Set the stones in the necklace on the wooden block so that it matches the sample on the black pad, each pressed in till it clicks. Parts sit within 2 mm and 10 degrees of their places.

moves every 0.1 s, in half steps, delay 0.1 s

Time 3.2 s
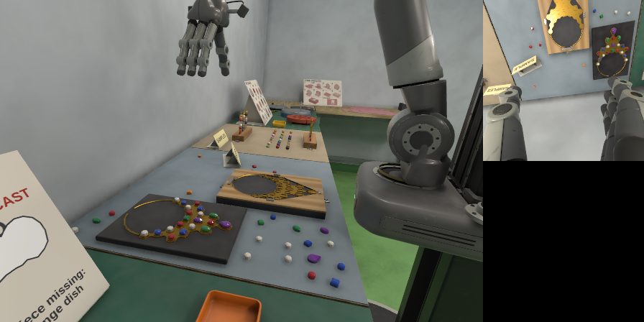C519 R477502438500600500460500409152t500408676i530590678m500590678r470590678e571442409

hold
B495500497
B483500488
B468501478
R506496499 B455501470
B449501467
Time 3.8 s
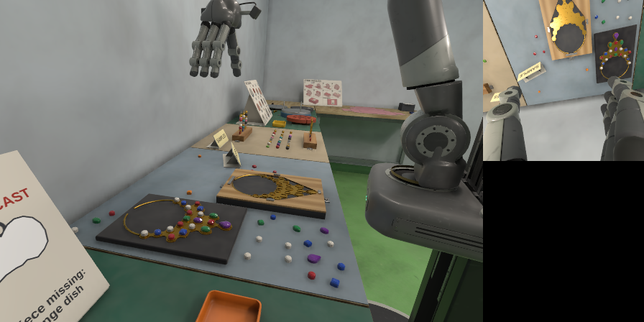C519 R488502441500600500455500411152t500408676i530590678m500590678r470590678e578442407

B449502466
B456501469
B467501479
B482500488
hold
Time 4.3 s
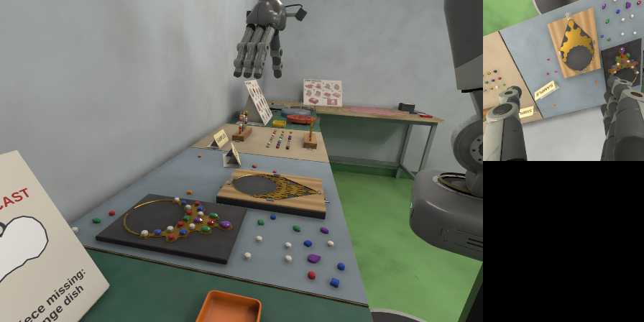C519 R516502443500600500446500416152t500408676i530590678m500590678r470590678e604442400

hold
hold
hold
hold
hold
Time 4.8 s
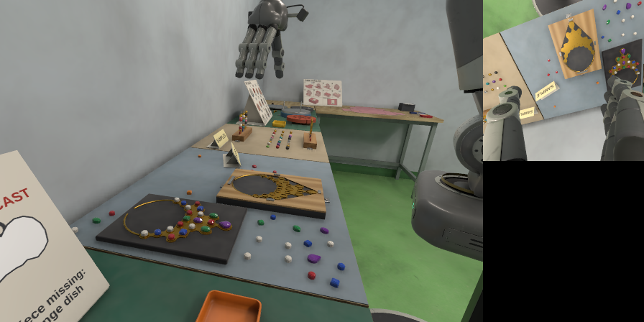C519 R516502444500600500446500416152t500408676i530590678m500590678r470590678e604442400

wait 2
Ri500503499r500503499
Ri500513494r500513494
Ri500520490r500520490
Ri500528483r500528483
Ri500522485r500522485
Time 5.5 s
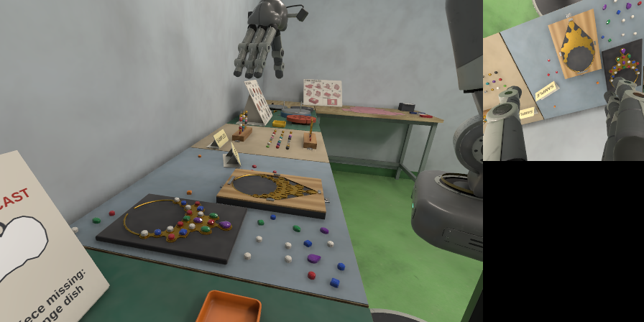C519 R516502444500600500446500416152t500408676i530601673m500590678r470601673e604442400

Ri500512491r500512491
Ri500506495r500506495
Ri500503497r500503497
Rt500501500m500499500
R500502500t500509500m500491500
R501508502500502500500t500512500m500488500
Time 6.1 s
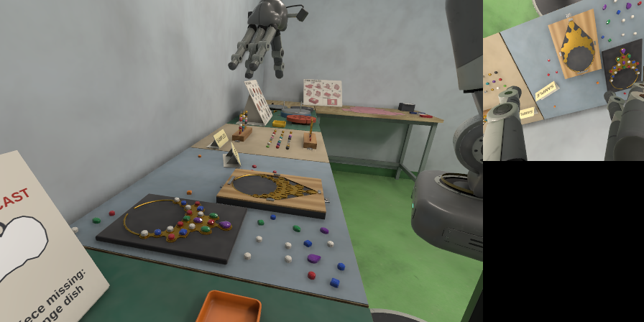C519 R516502444500600500446500416152t500408676i530622660m500590678r470622660e604442400

R499516503500506500500t500511500m500489500
R498524505498508501500t500509499m500490499
R497534508498510501500t500507499m500489499
R498544510498514501500t500507500m500489500
R496554511499516503500t500507500m500488500
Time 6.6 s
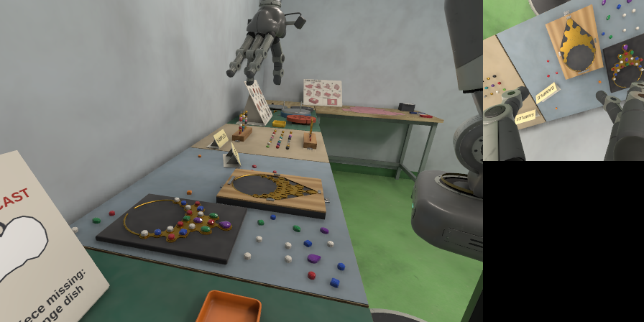C519 R515508445500600499441499419125t500423676i530621660m500572678r470621660e603442400

R497564512499518503500t500507500m500487500
R497568512499520503500t500508500m500488500
R495570513499522503500t500508500m500488500
R497570512499522503500t500509499m500488497
R498570514499520503500t500509500m500488493
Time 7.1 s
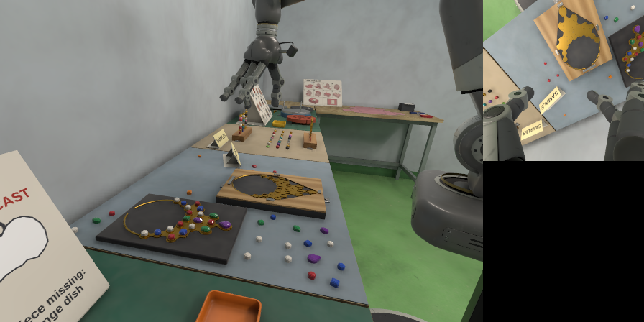C519 R514527448498600498426497433095t500434676i530621660m500552678r470621660e601443403

R496570515499520503500t500510500m500488487
R495570513499520503500t500510500m500487485
R497570512499520503500t500510500m500489489
R497570512500520504500t500509498m500490495
R497572512500522504500t500512491m500491499
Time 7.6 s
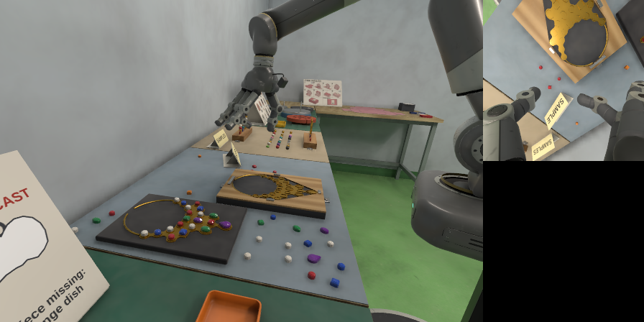C519 R513547452496600497414495450061t500447676i530621660m500532661r470621660e596447407

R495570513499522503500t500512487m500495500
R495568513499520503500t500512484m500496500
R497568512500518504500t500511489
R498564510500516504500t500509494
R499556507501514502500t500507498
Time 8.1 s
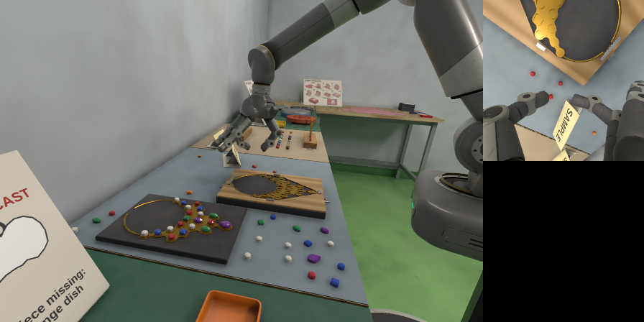C519 R511565455493600497406493466036t500465660i530621660m500524660r470621660e591450411

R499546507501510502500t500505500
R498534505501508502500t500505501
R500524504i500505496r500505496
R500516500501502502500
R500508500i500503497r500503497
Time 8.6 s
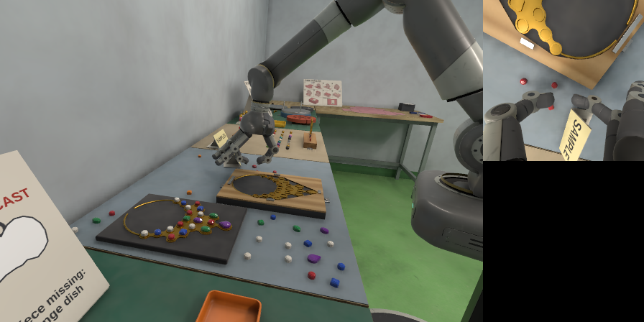C519 R511577457492600498403492475027t500473658i530622660m500524660r470622660e586454414

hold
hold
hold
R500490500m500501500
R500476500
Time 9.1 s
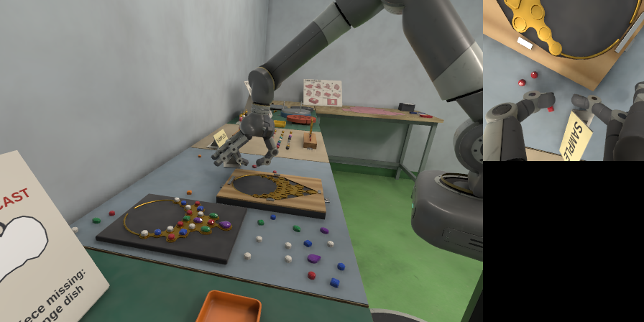C519 R511578457491600498403491476026t500474658i530625657m500524660r470625657e586454414

R502458499500508500500
R504444500500516500500
R504438498500530500500
R505440497499546498500
R510444498499564498500
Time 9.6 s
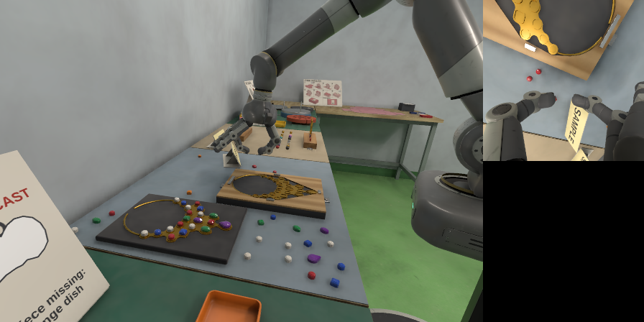C519 R512566457491600499401491489027t500474658i530625657m500525660r470625657e591450410

R512450497500578500500
R514468496500586500500
R514486496500592500500
R514496496499594498500
R515498495499594498500
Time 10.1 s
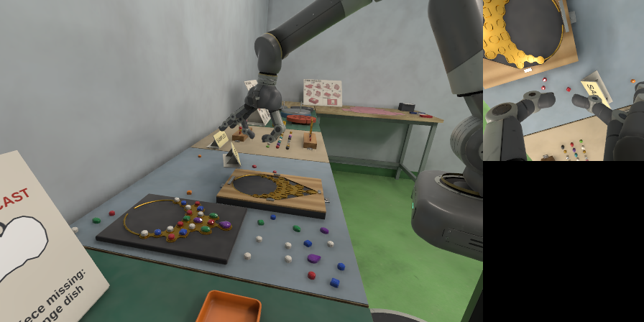C519 R515555456493600505420491560027t500474658i530625657m500525660r470625657e594446401

R515500495500594500500
R515500495500592500500
R515500495500594500500
R515500495500596500500
R514502493500598500500
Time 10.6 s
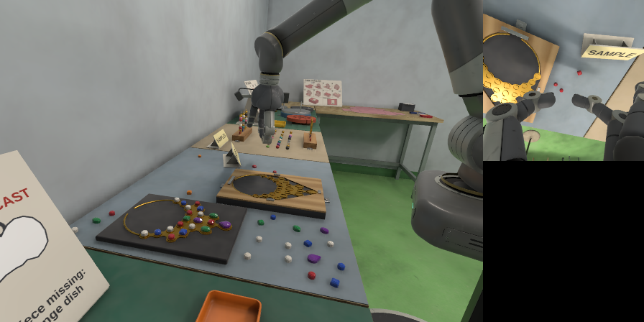C519 R519555455500600508499492600027t500474658i530625657m500525660r470625657e592445396

R514504493500602500500
R515512495499602498500
R515528495499598498500
R514546496500592500500
R513556494500580500500
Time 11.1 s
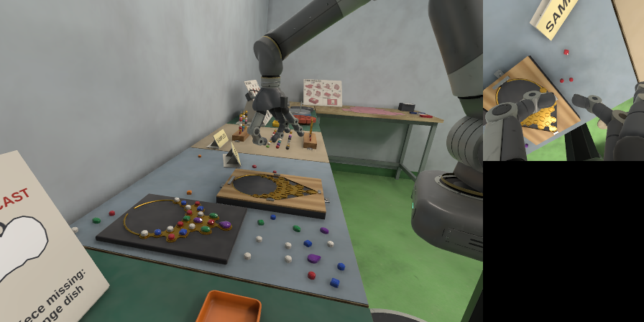C519 R524558454507600505582492557027t500474658i530625657m500525660r470625657e588447393

R511558495500564500500
R507560497502548499500
R505556497502532499500
R502540499500516500500
R503522501
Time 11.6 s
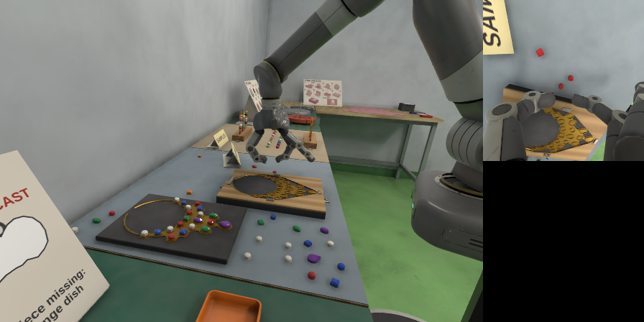C519 R526574452509600501600491504027t500474658i530625657m500525660r470625657e579452392

R502510499
hold
hold
hold
R499512503500504500500
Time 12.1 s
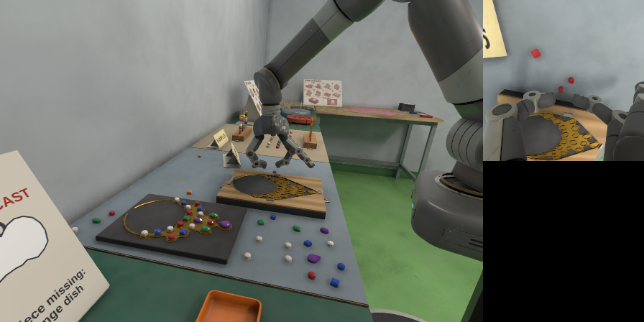C519 R527577452509600500600491502027t500474658i530625657m500525660r470625657e577453392

R499526503500508500500
R498528501500506500500
R500522500
R500514500
R500512500
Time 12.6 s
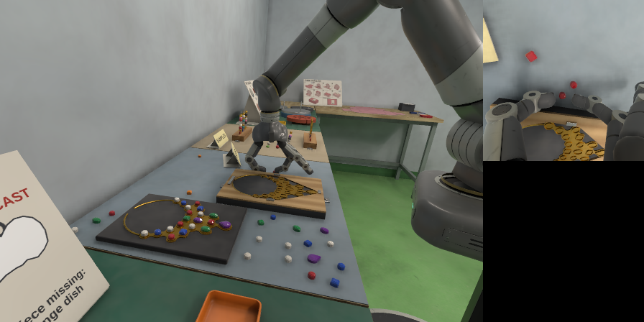C519 R526583453509600500600491498027t500474658i530625657m500525660r470625657e574456393

R500508500
R500504500
Rt500499500
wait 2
R502500499t500504501m500495500
R502498499
Rm500495500
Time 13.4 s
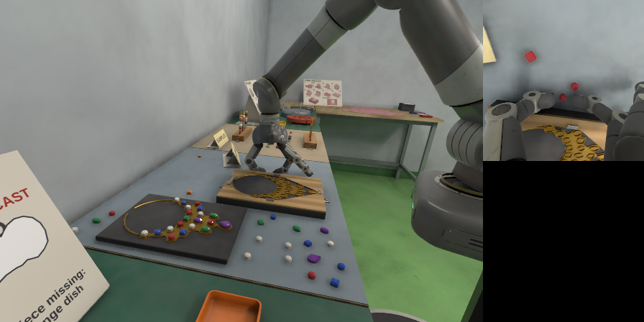C519 R526584452509600500600491498024t500475658i530625657m500523660r470625657e574456394

Rt500504500m500495500
Rm500495500
Rt500503500m500495500
Rt500504500m500494500
Rt500504500m500495500
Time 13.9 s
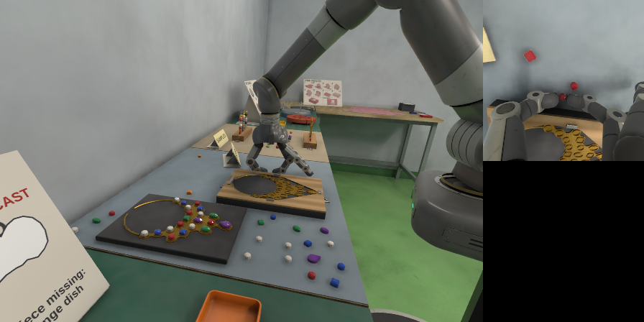C519 R526584452509600500600491498013t500480658i530625657m500516660r470625657e574456393

Rt500504499m500494499
Rt500501499m500498499
Rt500501498i500498501m500497498r500498502
Rt500502498i500493506m500495497r500493506
R500498500i500493506r500493506
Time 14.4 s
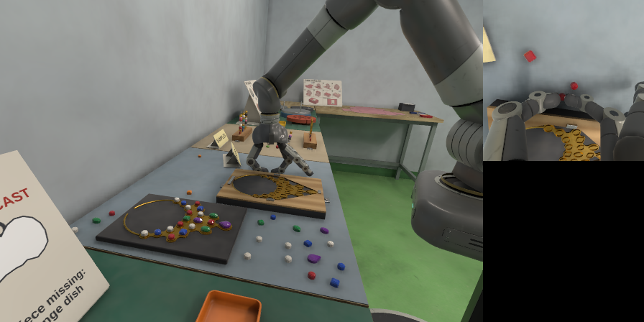C519 R526584452509600500600491498006t500482658i530623658m500512660r470624658e574456393

R500488500t500503499i500492506r500492506
R502474499500498500500i500492506m500495498r500492506
R504464489500486500500i500492506r500492506
R509458476500468500500i500492505r500492505
R514464460500448500500i500492505r500492505
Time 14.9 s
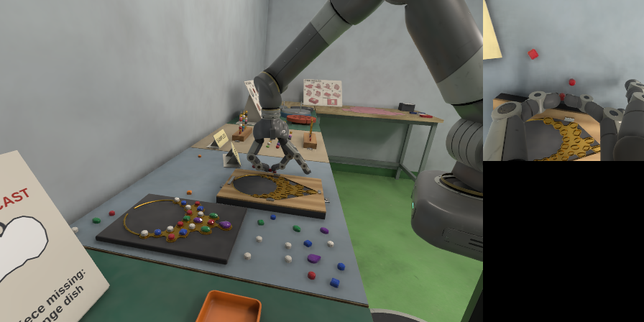C519 R527579452509600500600491502005t500482658i530613666m500511660r470613666e577454392

R519472451500434500500t500504498i500492505r500493504
R519486447500428500500i500493504r500493504
R519496447499428498500
R515502457499442498500
R511502471499462498500
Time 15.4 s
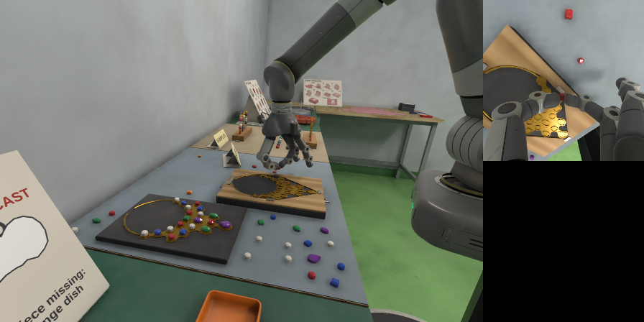C519 R532573439506600505580492560005t500482658i530601673m500511660r470602673e591445388

R505504487499482498500
R502504495
R500504500
hold
hold
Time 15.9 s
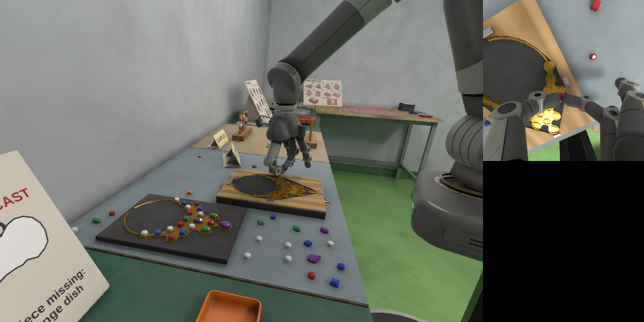C519 R533574435506600506568491573005t500482658i530601673m500511660r470601673e594444388

hold
R500510500501500502500
R500518500
R500518500
R500516500
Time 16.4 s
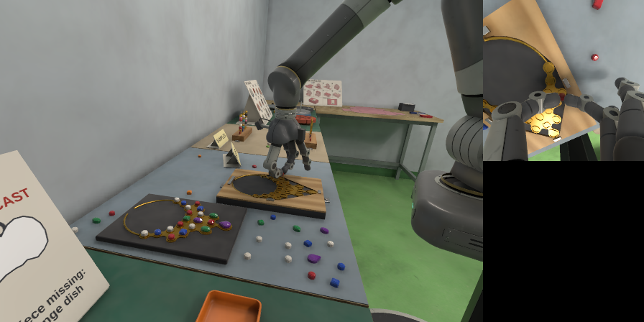C519 R533577435506600507568491573005t500482658i530601673m500511660r470601673e592445388

R500512500
R500506500
R500502500
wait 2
Rt500502499m500497498
R500500500t500500501m500499500
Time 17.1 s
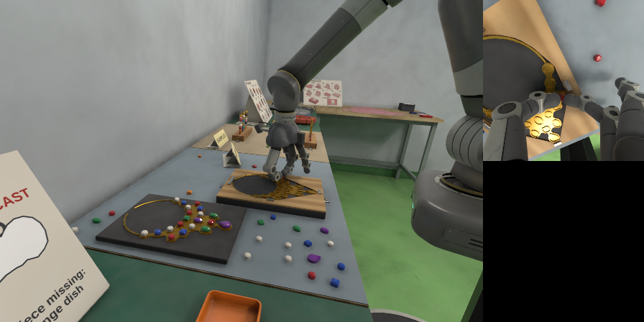C519 R533578435505600507568491573005t500482658i530601673m500511660r470601673e591445388

R500498500t500498500m500502500
R501496502t500497500m500503500
R504492503498498501500t500496500m500504500
R506490504497498504500t500499500i500510494m500505500r500510494
R511490510494500507500i500515490r500516490
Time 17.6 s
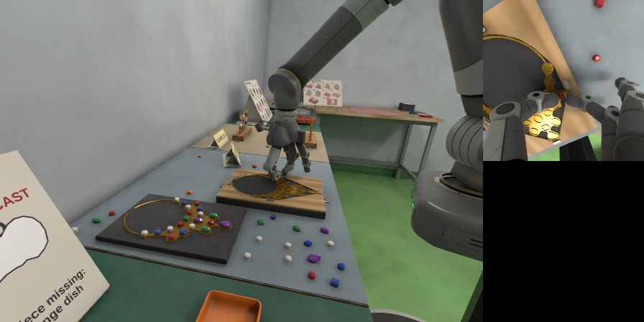C519 R533577435505600506567492574012t500479658i530601673m500514660r470601673e592445388

R514494516491500509500i500516489r500517488
R510500511492500506500i500512491r500514490
R504508505i500508494r500509493
R500516500498500501500i500505496r500505496
R500518500i500504497
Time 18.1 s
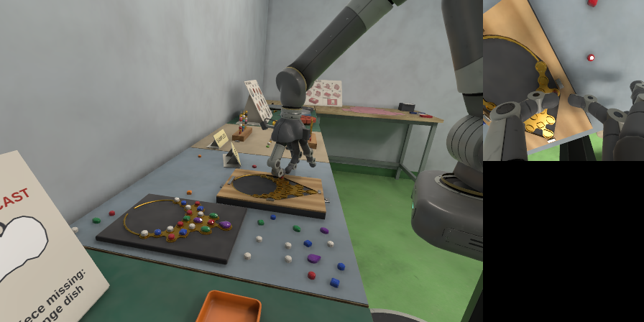C519 R536577437500600500568500574013t500481657i530620660m500517660r470623658e595444391

R504516503i500503498r500502498
R504514503i500503498
hold
Rt500498504
R503510501t500492505m500505500
R503502501t500487505m500508499
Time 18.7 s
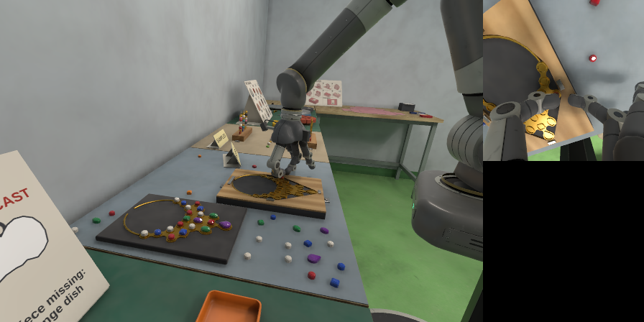C519 R535578437499600500567501574012t500482655i530625657m500518660r470622659e594444392

R503492501t500486505
R501480497t500486505m500504500
R500472491t500490503
R501480475t500500499
R502492457502500499500t500505498
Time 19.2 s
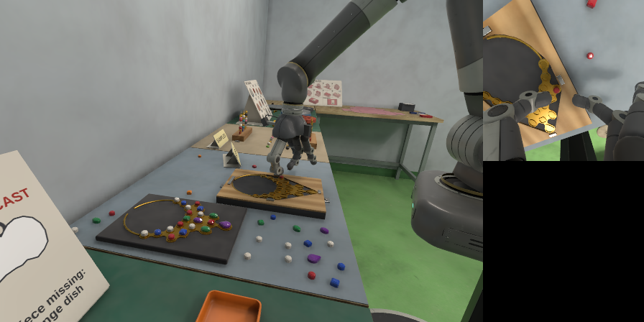C519 R536573436499600500568500574035t500467661i530625657m500525660r470622659e598443391

R502498433t500506498
R502498411501498497500
R504500392t500502499
R505500378501500497500
R506500373503498496500
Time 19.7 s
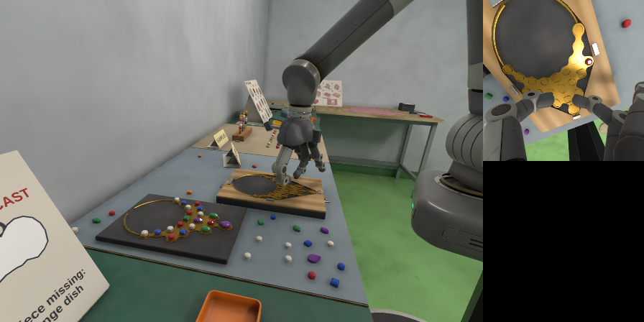C519 R537573409501600502567498574029t500473658i530625657m500525660r470622659e607439383

R504500372
R504500372501498497500
R506500373501498497500
R505500374
R504500372501498497500
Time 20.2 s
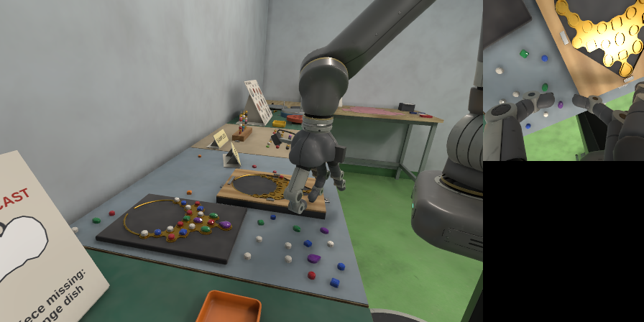C519 R539573377503600505566494575029t500473658i530625657m500525660r470622659e611438378

R504500372
R505502374499498498500
R504500387499498498500
R503502403499498498500
R503514426499498498500
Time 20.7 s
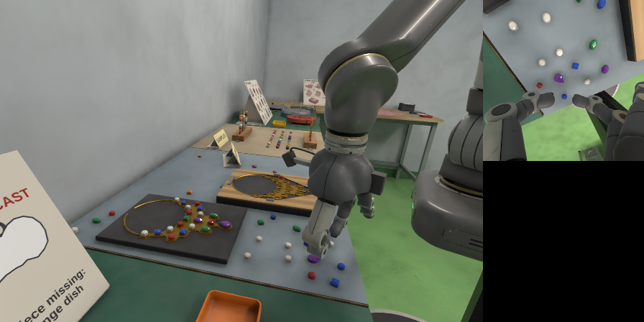C519 R541573344505600507565492576029t500473658i530625657m500525660r470622659e608439369

R502522448
R500524471
R499520489
R499512498
R500504500500500500500
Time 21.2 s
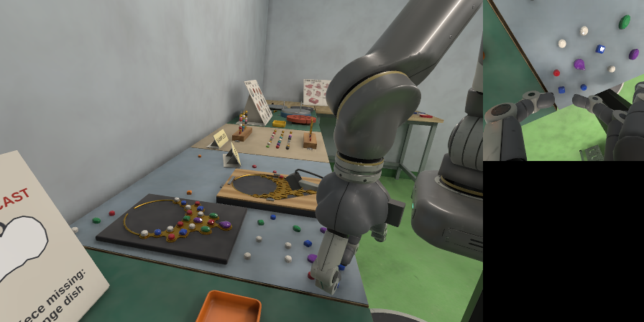C519 R542578334505600507564491576029t500473658i530625657m500525660r470622659e602442363

hold
hold
R499508503500502500500t500503500m500496500e498502492
R500518504499504498500t500504500m500495500e492506488
R501522502t500504500m500495500
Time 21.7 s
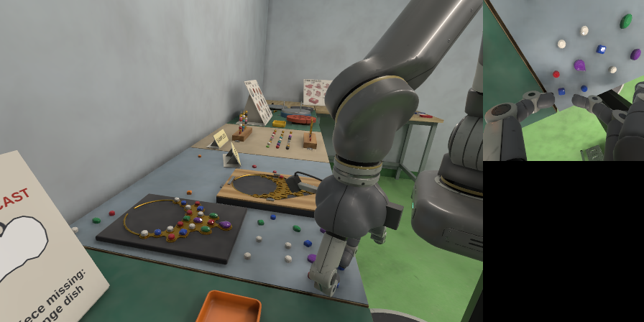C519 R542580334506600507565491575026t500474658i530625657m500523660r470622659e602443362

R500520500t500504500m500495500
R500514500t500503500m500495500
R500510500t500503500m500495500
Rt500504500m500495500
Rt500504500m500495500
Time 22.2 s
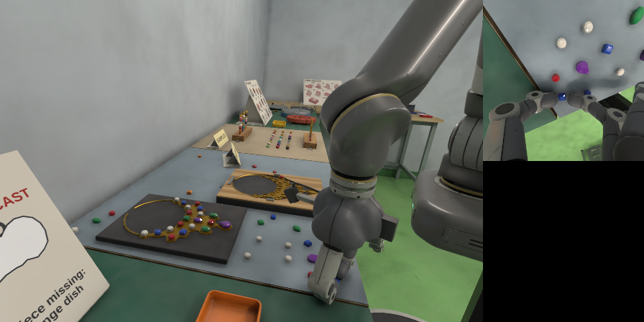C519 R542584334506600507565491575013t500479658i530625657m500515660r470622659e599444360

Rt500504500m500495500
Rt500504500m500495500
Rt500500499m500499499
Rt500501498i500498502m500497498r500501499
R499500503t500502497i500493506m500495496r500497502
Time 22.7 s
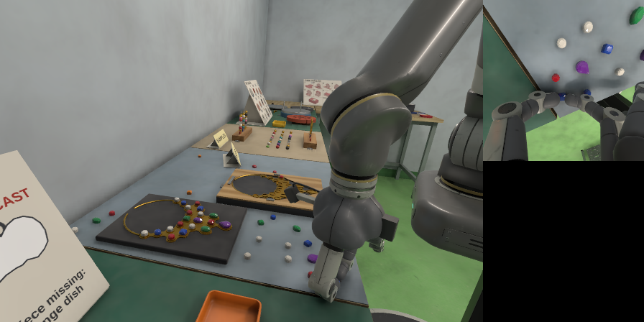C519 R542584334506600507565491575007t500481659i530625657m500512661r470622659e599444360

R498488514500498500500r500494505
R496476533500496500500t500503499i500492506m500495498r500494505
R491464562498492501500i500492506r500496503
R489458589500488500500i500492506r500497502
R486462611500484500500i500492505m500496498
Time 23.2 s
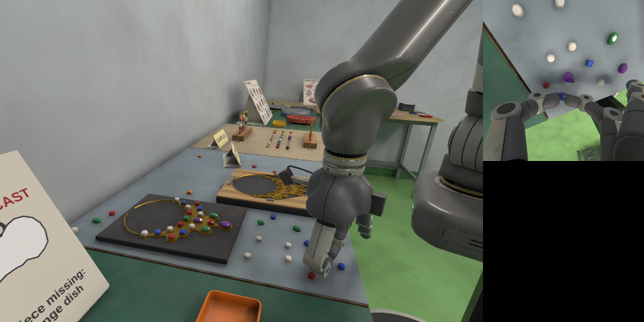C519 R540578344505600506562492578006t500482658i530614666m500511660r470613667e603442365

R482472621500482500500i500492505r500497502
R482486626502484499500r500496502
R482496626502484499500i500494504
R482500626502482499500r500496502
R483500623502482499500r500495503
